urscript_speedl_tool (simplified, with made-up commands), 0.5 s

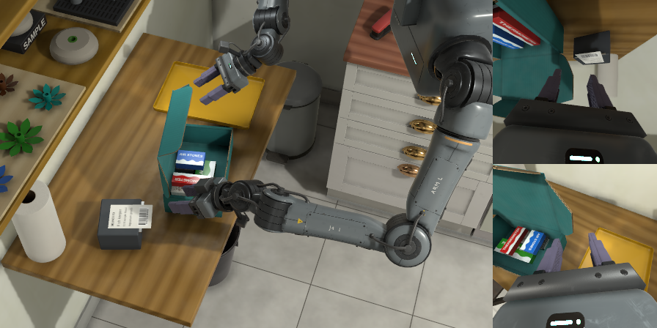R -99 1474 1385, -81 56 -19, -31 -13 94, 51. L -136 1473 1032, -75 56 34, -49 -12 -86, 51. Base. Camera 1620, 1 79 61, 100 -1 0

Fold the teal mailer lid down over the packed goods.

right: speedl(in_tool([0.042, 0.105, 0.033, -0.06, 0.11, -0.58]), a=5)
right: rq_move(117)
left: speedl(in_tool([-0.040, 0.105, 0.033, -0.06, -0.12, 0.59]), a=5)
left: rq_move(117)
set_base([0.000, 0.000, 0.000])
